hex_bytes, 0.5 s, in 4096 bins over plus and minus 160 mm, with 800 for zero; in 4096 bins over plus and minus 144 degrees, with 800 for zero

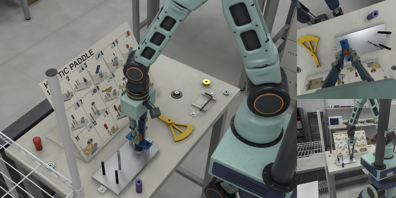R -32 925 805, -1 100 0, -61 0 -80, 19. Base. Camera 1008, 0 69 72, 100 0 0

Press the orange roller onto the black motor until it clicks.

800800800803802800C17800800800
